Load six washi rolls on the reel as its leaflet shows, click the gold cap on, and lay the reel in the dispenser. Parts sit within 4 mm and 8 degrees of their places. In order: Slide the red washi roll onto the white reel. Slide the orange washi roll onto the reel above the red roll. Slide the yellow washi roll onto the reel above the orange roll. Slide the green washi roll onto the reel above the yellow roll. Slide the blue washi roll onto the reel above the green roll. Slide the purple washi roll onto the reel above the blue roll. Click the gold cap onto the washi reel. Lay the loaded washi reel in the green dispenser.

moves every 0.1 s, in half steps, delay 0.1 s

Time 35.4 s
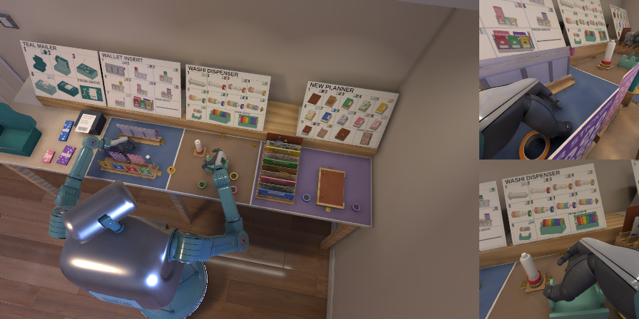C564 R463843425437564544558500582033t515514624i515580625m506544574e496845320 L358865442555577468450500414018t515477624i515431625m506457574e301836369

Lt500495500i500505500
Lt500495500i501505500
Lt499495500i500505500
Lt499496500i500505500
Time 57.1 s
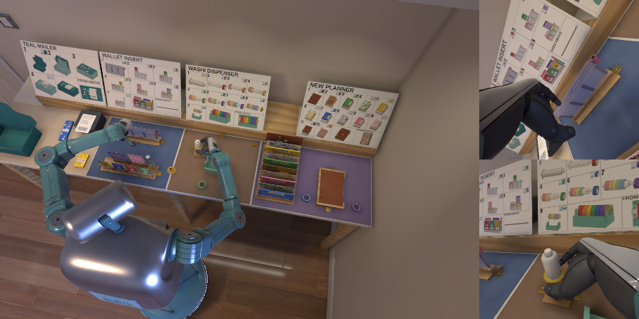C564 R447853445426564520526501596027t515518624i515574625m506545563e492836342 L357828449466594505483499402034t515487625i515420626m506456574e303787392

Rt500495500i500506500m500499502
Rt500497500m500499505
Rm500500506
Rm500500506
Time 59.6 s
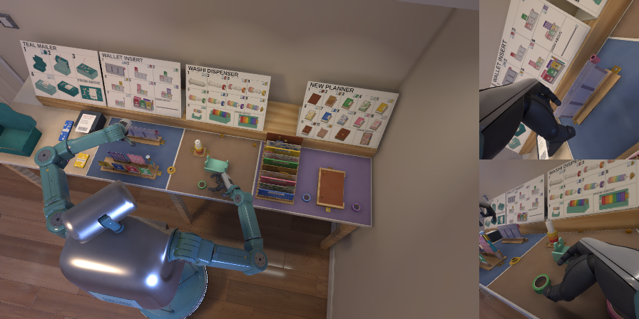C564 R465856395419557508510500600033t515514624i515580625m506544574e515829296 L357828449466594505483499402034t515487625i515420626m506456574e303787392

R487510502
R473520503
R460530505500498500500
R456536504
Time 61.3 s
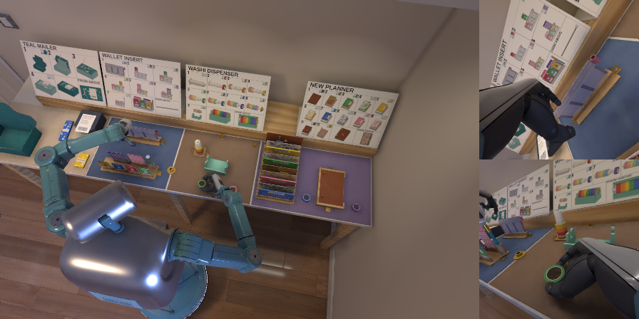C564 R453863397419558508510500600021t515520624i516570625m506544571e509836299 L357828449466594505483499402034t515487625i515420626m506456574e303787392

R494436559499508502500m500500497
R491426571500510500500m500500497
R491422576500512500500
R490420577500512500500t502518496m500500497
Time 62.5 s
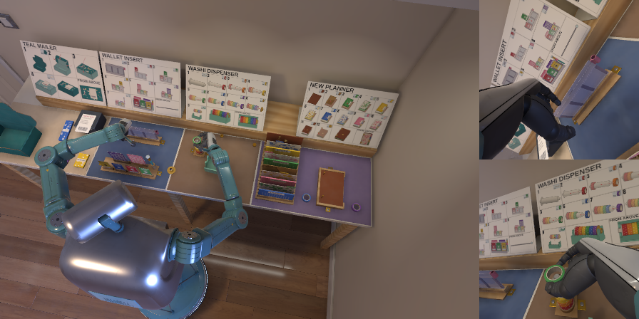C564 R447834444423558527534501594022t515521624i516571625m507545563e495834342 L357828449466594505483499402034t515487625i515420626m506456574e303787392

R501504503500502500500
hold
hold
R501510498
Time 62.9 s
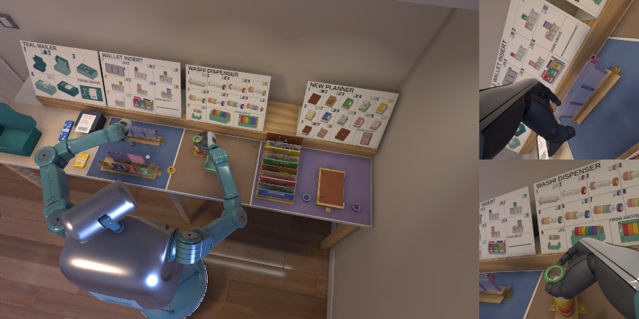C564 R447835445423558528535501594022t515521624i516571625m507545563e494834343 L357828449466594505483499402034t515487625i515420626m506456574e303787392

R501520498
R501526498
R500528500
R500538500
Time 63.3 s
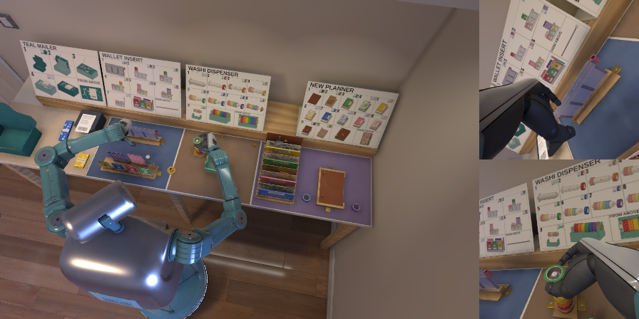C564 R447839445423558528535501594022t515521624i516571625m507545563e494835342 L357828449466594505483499402034t515487625i515420626m506456574e303787392

R500546500
R500542500
R500532500t502514497i501487497
R498520499t500505499i500495499
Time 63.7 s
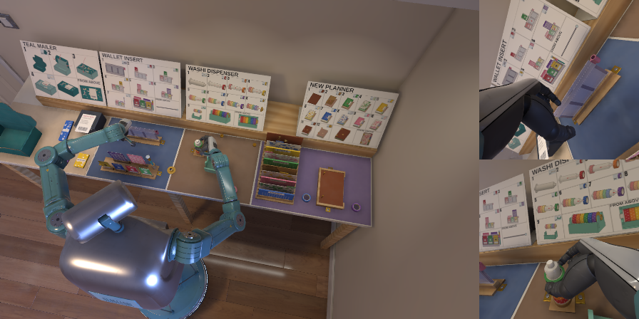C564 R447847445423558528535501594022t515521624i516571625m507545563e492838340 L357828449466594505483499402034t515487625i515420626m506456574e303787392

R500512500t500499500i500501500
hold
Rt500499500i501501500
Rt500498500i501502500
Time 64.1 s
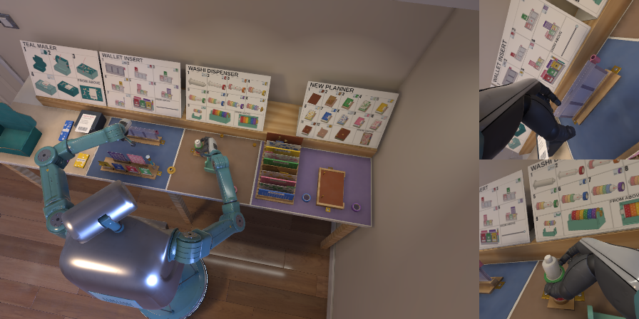C564 R447850445423558528535501594025t516519624i515573625m507545563e492839339 L357828449466594505483499402034t515487625i515420626m506456574e303787392

Rt500495500i500506500m500500502
Rt500494500i500507500m500499506
Rt499496500i499505500m500500506
Rt500499500m500500506
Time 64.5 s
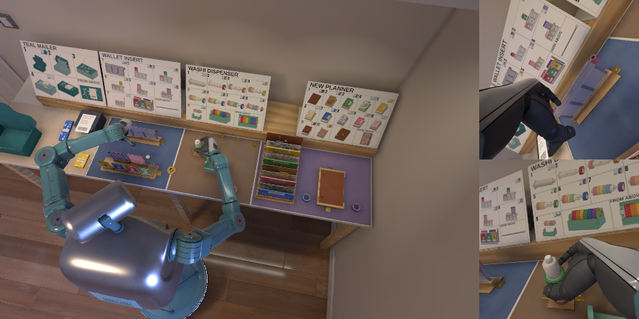C564 R447850445423558528535501594033t515514624i516579625m507544567e492839339 L357828449466594505483499402034t515487625i515420626m506456574e303787392

R506494497500502500500m500500505
R520486493500504500500m500499504
R542474487500510500500m500500503
R567460481500516500500m500500502
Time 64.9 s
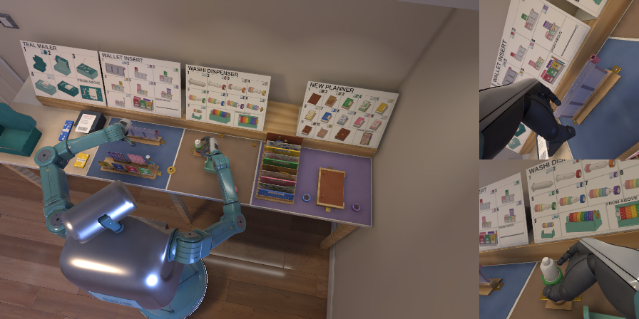C564 R450847444424558530537501593033t515513624i515580625m507543573e493839338 L357828449466594505483499402034t515487625i515420626m506456574e303787392

R583454472500524500500
R593456464500528500500
R593464452500532500500
R591470439500532500500
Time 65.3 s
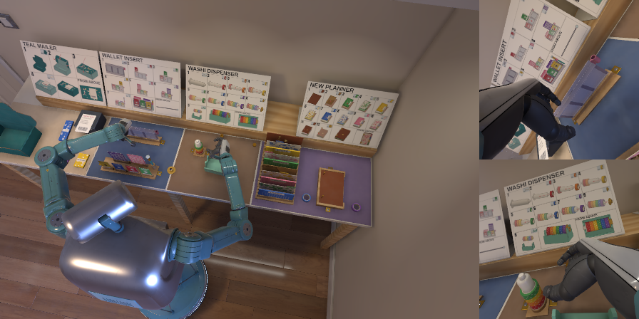C564 R468838438430558543553501585033t515514624i515580625m506544574e500837331 L357828449466594505483499402034t515487625i515420626m506456574e303787392

R585478429500532500500
R580484422500530500500
R574488416500528500500
R570490411500528500500
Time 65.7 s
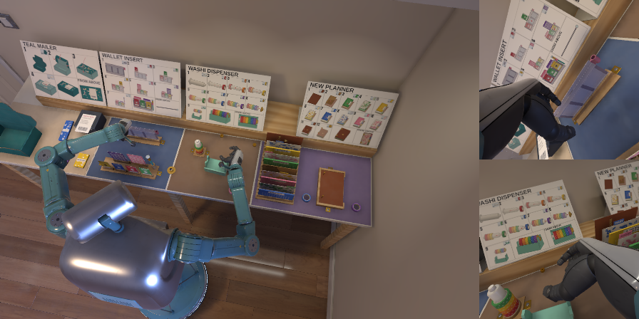C564 R486834424442557558571500571033t515514624i515580625m506544574e507837314 L357828449466594505483499402034t515487625i515420626m506456574e303787392

R568494410500526500500
R568496407498526499500
R566498406498526499500
R566500406500526500500
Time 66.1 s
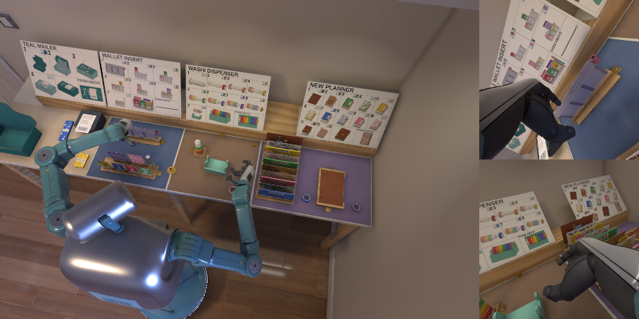C564 R501832405454558568583500556033t515514624i515580625m506544574e509835294 L357828449466594505483499402034t515487625i515420626m506456574e303787392

R566504406500524500500
R566504406500524500500e462498413
R568506407500524500500
R569508408500526500500
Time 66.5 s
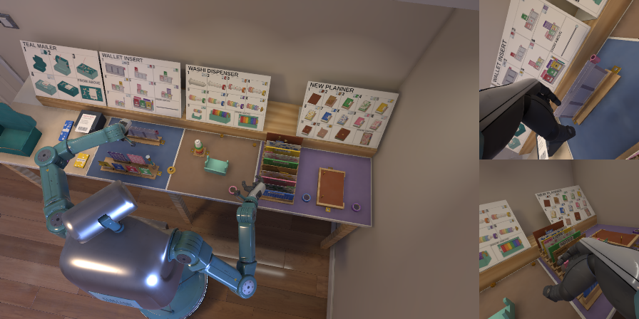C564 R515832386467557575592500540033t515514624i515580625m506544574e503835275 L357828449466594505483499402034t515487625i515420626m506456574e303787392

R572510412498526499500
R572512415499526502500
R578516418500526500500
R580518422500528500500e461496464
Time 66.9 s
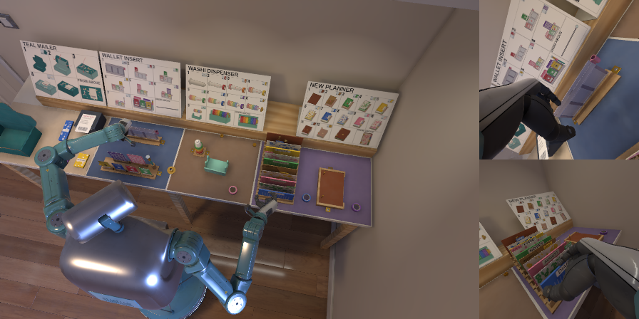C564 R531834368481557580597501523033t515514624i515580625m506544574e493835262 L357828449466594505483499402034t515487625i515420626m506456574e303787392

R584522431500530500500
R588528440500530500500
R592536456498532499500
R596540477498534499500
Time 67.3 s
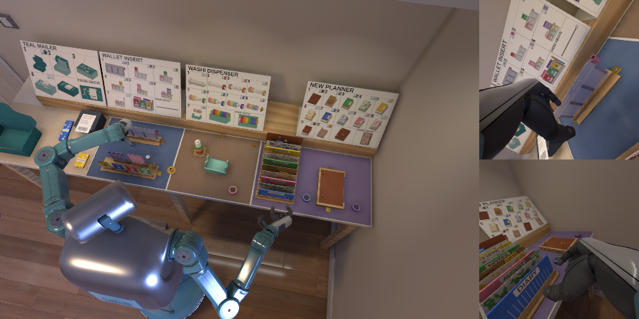C564 R550839354498557582600500502033t515514624i515580625m506544574e486836257 L357828449466594505483499402034t515487625i515420626m506456574e303787392

R596546502500534500500
R591550527500532500500e526536580
R580548549500528500500
R568544562499524497500
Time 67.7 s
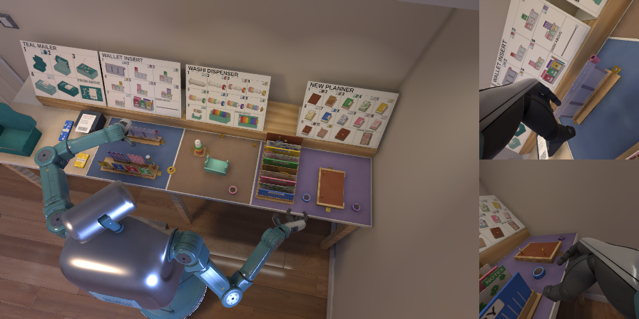C564 R570849356517558580598501479033t515514624i515580625m506544574e489842268 L357828449466594505483499402034t515487625i515420626m506456574e303787392

R551536560499520497500
R534524545500516500500
R519512527500510500500
hold
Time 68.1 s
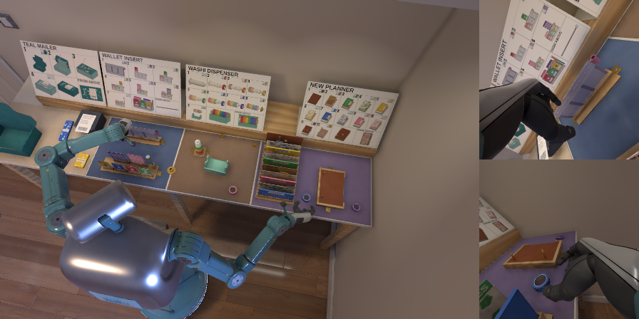C564 R580856366527557577594500467033t515514624i515580625m506544574e493847286 L357828449466594505483499402034t515487625i515420626m506456574e303787392

hold
R499500502500502500500
hold
R500500500500500500500
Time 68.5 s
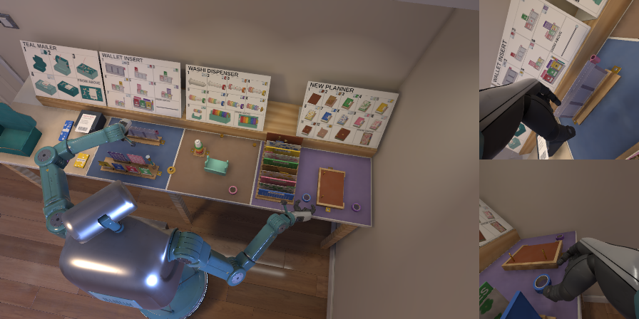C564 R580856367528558577594500465033t515514624i515580625m506544574e493848289 L357828449466594505483499402034t515487625i515420626m506456574e303787392

hold
hold
R505510512
R509520524
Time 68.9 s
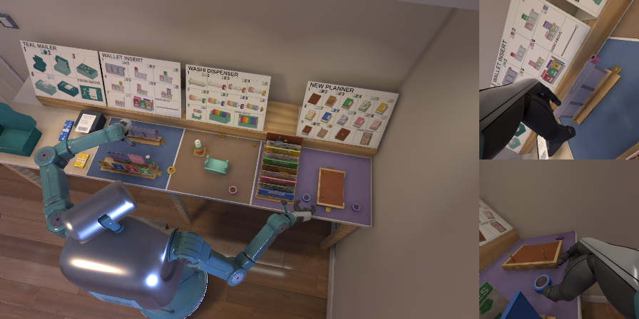C564 R580856367528557577594500465033t515514624i515580625m506544574e493848289 L357828449466594505483499402034t515487625i515420626m506456574e303787392

R513530533
R515536539
R514534536
R511526529t500503500i500497500e507498527
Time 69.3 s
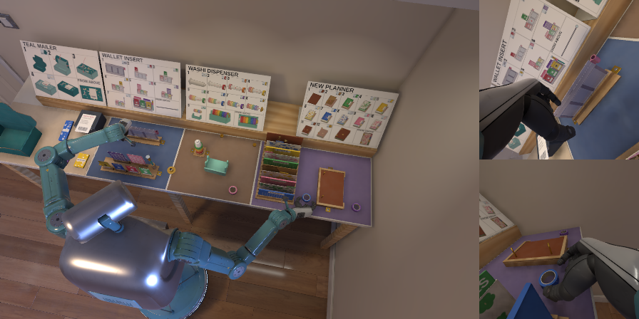C564 R583863374528558577594500466033t515514624i515580625m506544574e493849295 L357828449466594505483499402034t515487625i515420626m506456574e303787392

R506514517t500505500i500495500e505498515
R503506506i500495500e503500506
R502502501t500504500i500495500e501500503
Rt500504500i500495500
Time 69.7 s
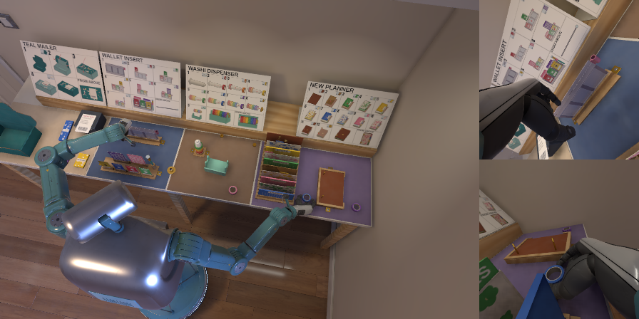C564 R584866377528557577594500465027t515518624i515576625m506544574e494848299 L357828449466594505483499402034t515487625i515420626m506456574e303787392

Ri500495500
Ri501497500
Rt500510498i501490498m500500497
R500490500t501517496i502484496
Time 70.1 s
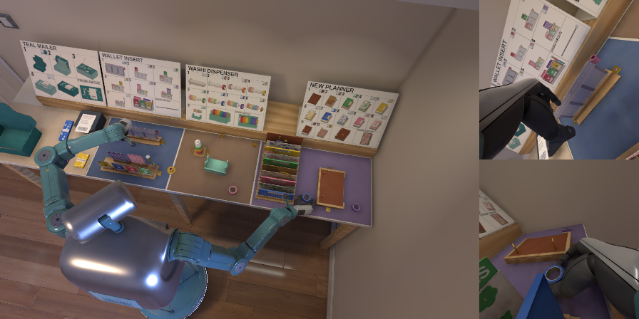C564 R584866377528558577594500465025t515519625i515573626m507544574e494848299 L357828449466594505483499402034t515487625i515420626m506456574e303787392

R500474500500498500500t501518496i502483496m500500497
R500448500500492500500t501519496i502482496m500500497
R497422501500486500500m500500497
R494404503500482500500m500500497e546462464
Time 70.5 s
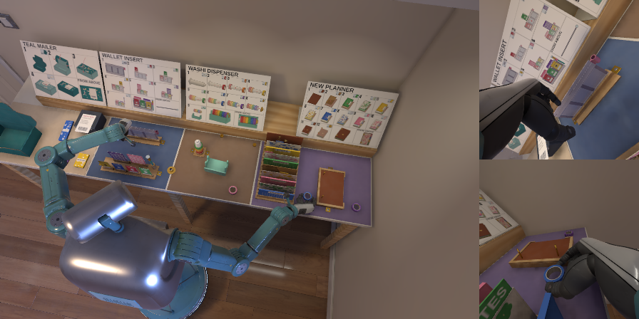C564 R584858377525558578595500469022t515521624i515572625m507544570e496847298 L357828449466594505483499402034t515487625i515420626m506456574e303787392

R484396507500476500500m500500497e550452462
R469400517500470500500e545452466
R451408525500466500500m500500497
R433430535500464500500
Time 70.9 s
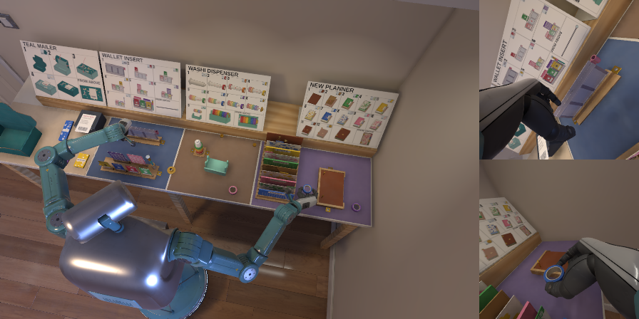C564 R579837380511557581599500486022t515521624i515571625m507544567e506838291 L357827449466594505483499402034t515487625i515420626m506456574e303787392

R421450544500464500500m500500497
R413468551500466500500
R409480554500470500500
R406490554500472500500m500501499e507496508
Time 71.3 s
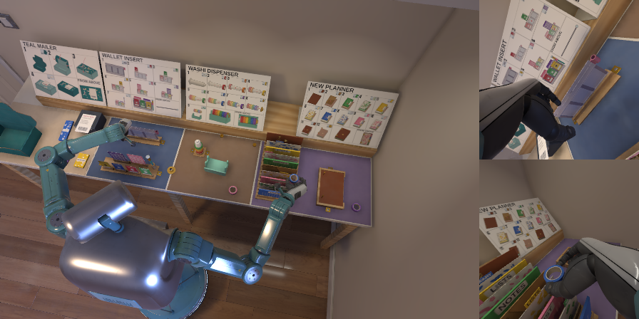C564 R561827389491558581599499511022t515521624i515571625m507544564e510834289 L357828449466594505483499402034t515487625i515420626m506456574e303787392

R406496554502474501500e506498513
R405500556501476503500e503500518
R405500556499476502500
R405500556500478500500
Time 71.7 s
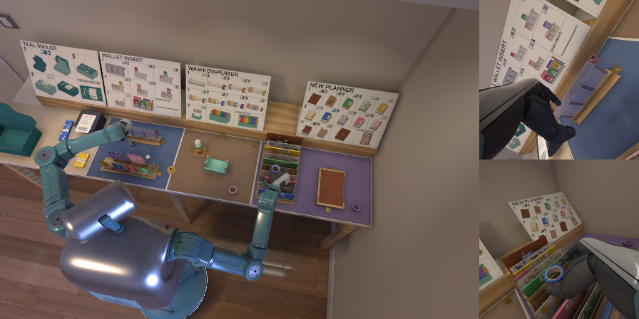C564 R541827401477558578596500529022t515521624i515571625m507545563e511834292 L357827449466594505483499402034t515487625i515420626m506456574e303787392

R405504556500478500500
R403504555500478500500
R404504553502478501500
R404502553502480501500
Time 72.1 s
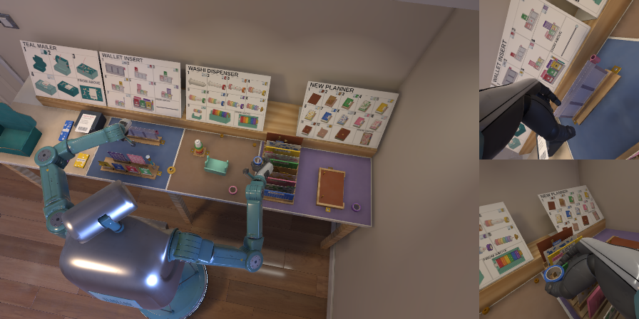C564 R520827412465558573590500543022t515521624i515571625m507545563e510835300 L357828449466594505483499402034t515487625i515420626m506456574e303787392

R404502553500480500500
R403500552500480500500
R403500552500478500500
R403500552500478500500e481506561
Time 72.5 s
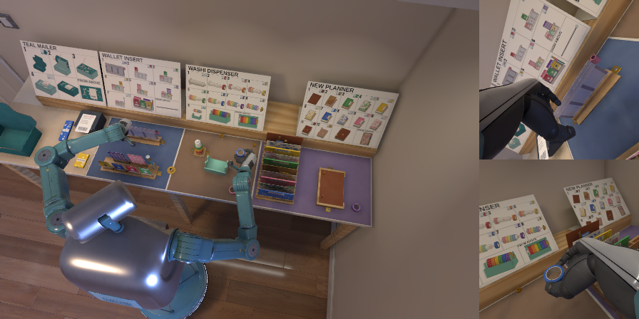C564 R499828423454558568583500556022t515521624i515571625m507545563e507837311 L357828449466594505483499402034t515487625i515420626m506456574e303787392

R402500550500478500500e478504561
R400498549499478502500e471504562
R400496549501478503500e467502562
R400498546502476501500e465502561
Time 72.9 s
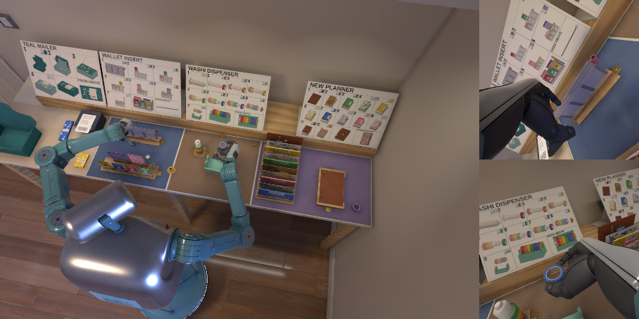C564 R478827433444558559573500568022t515521624i515571625m507545563e502838324 L357827449466594505483499402034t515487625i515420626m506456574e303787392

R401502544500474500500e464500558
R404512542500474500500e464500551
R409522537500474500500
R427532530500478500500
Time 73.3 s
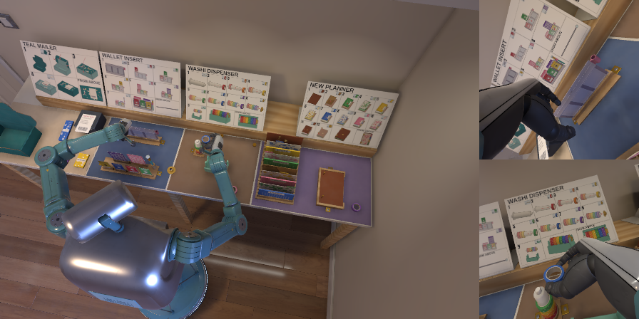C564 R459828441435558550561500579022t515521624i515571625m507545563e495838337 L357828449466594505483499402034t515487625i515420626m506456574e303787392

R451532520500484500500
R475524511502492501500
R491512504502496501500
hold
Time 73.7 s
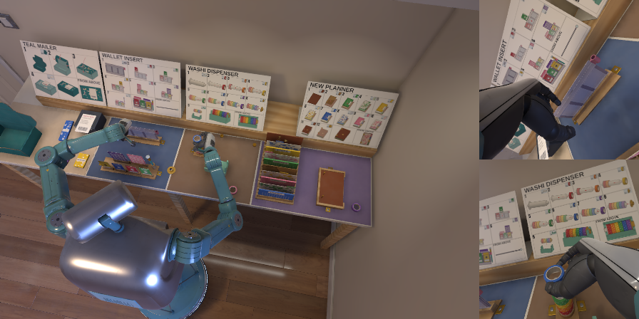C564 R447834445430557542551500586022t515521624i515571625m507545563e490839341 L357828449466594505483499402034t515487625i515420626m506456574e303787392

hold
hold
R501510498
R499522497
R501532498
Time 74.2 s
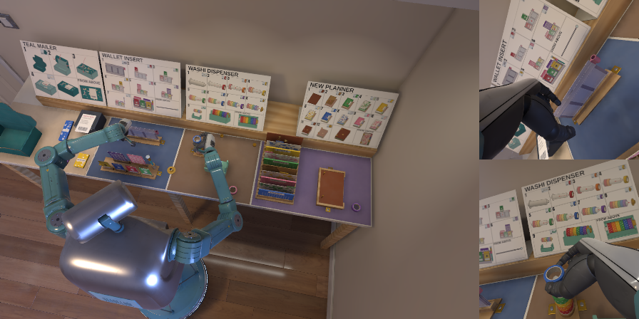C564 R447835445429557541550500586022t515521624i515571625m507545563e489840340 L357828449466594505483499402034t515487625i515420626m506456574e303787392

R500534500
R500536500
R500534500t502514497i502487497
R500524500t500505499i500495499
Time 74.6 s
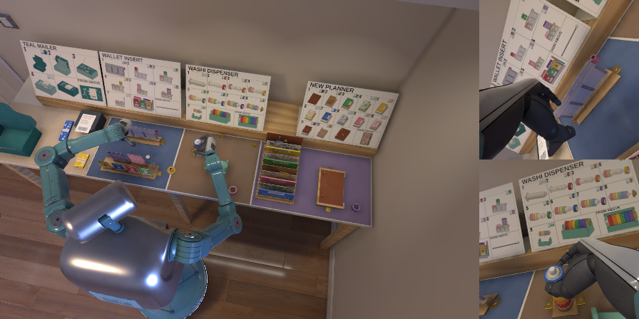C564 R447843445429557541550500586022t515521624i515572625m507545563e489842338 L357828449466594505483499402034t515487625i515420626m506456574e303787392

R500512500t500499500i500501500
Ri500501500
Rt500499500i500501500
R500500500t500498500i500502500
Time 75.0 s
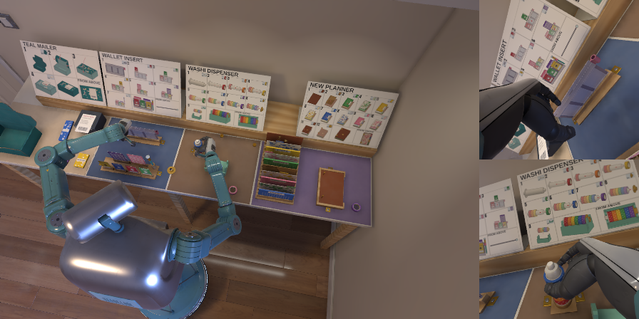C564 R448846445429557541550500586025t515519624i515574625m507545563e488843337 L357828449466594505483499402034t515487625i515420626m506456574e303787392

Rt500495500i500505500m500500502
Rt500494500i500506500m500499506
Rt500496500
Ri500502500m500500506
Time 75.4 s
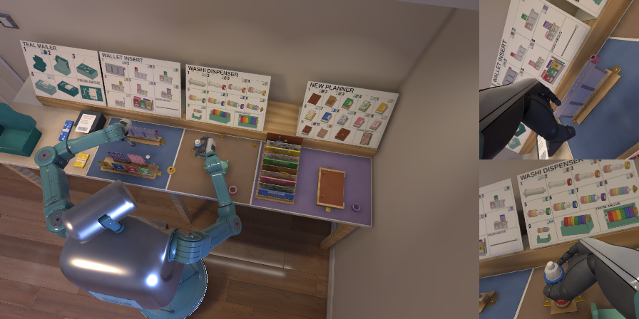C564 R448846445429557541550500586033t515514624i515579625m507544567e488843337 L357828449466594505483499402034t515487625i515420626m506456574e303787392

R507496495500502500500m500500506
R519490488500506500500
R540482475500510500500
R563476460500514500500
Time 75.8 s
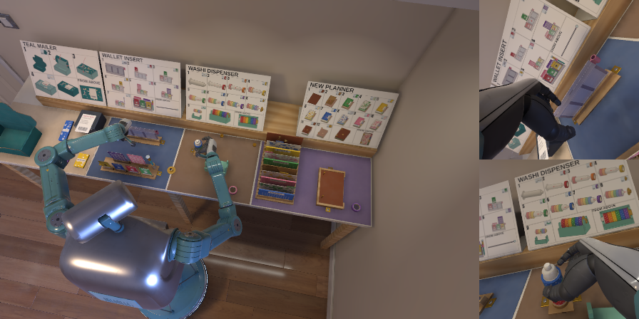C564 R450844443431557543553500585034t515513624i515580625m507544573e489843336 L357828449466594505483499402034t515487625i515420626m506456574e303787392

R578472448500516500500m500500501
R585470441500518500500e551490440
R585470436500518500500
R584470435500518500500t500501500
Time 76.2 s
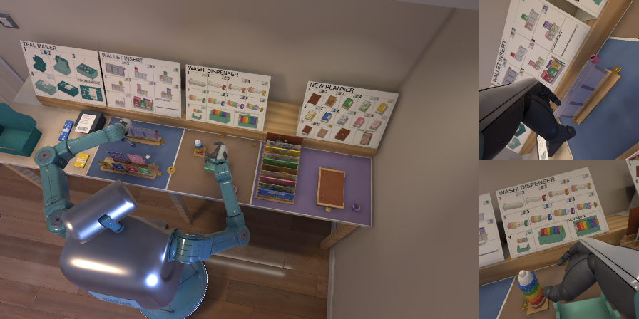C564 R467838432437557552563499578034t515513624i515580625m507544574e497842325 L357828449466594505483499402034t515487625i515420626m506456574e303787392

R585472434497518501500
R583472433498518499500
R583472433500518500500
R583474433500518500500
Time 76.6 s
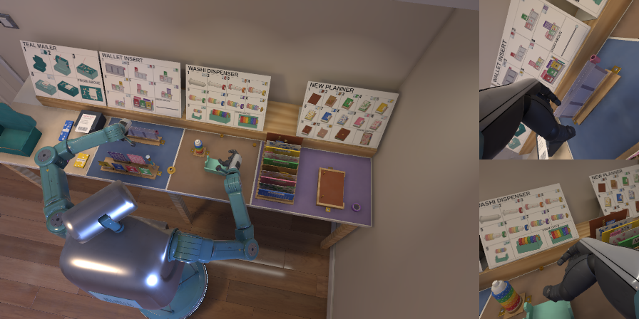C564 R485832419444558559573500569033t515513624i515580625m507544574e506839311 L357828449466594505483499402034t515487625i515420626m506456574e303787392

R584476431500520500500
R584480431500520500500
R584482431500520500500
R586486432500520500500
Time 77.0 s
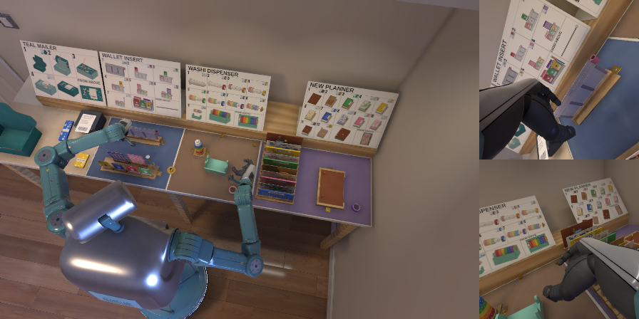C564 R503827404453557567582500558033t515513624i515580625m507544574e511834294 L357828449466594505483499402034t515487625i515420626m506456574e303787392

R586490432498520499500
R587494433498522499500
R591498435500522500500
R592506438500522500500
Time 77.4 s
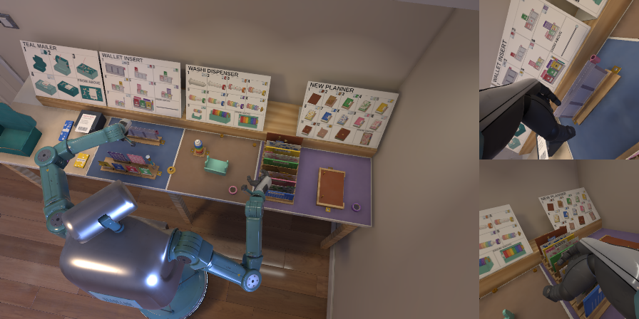C564 R522825391463558573589500545033t515513624i515580625m507544574e508833282 L357828449466594505483499402034t515487625i515420626m506456574e303787392

R592512440500522500500e482500464
R593516443500522500500
R596522447500522500500
R594530453500520500500
